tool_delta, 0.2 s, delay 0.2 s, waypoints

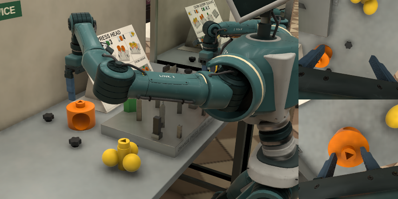R 264 550 1514, 1 100 0, 62 0 79, 58. L -196 435 1061, 0 100 1, -52 0 -86, 110. Base. Camera 644, 0 40 92, 100 -1 0

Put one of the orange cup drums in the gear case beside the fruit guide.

R500501505500500500500 L500499499500501500500 B500500500
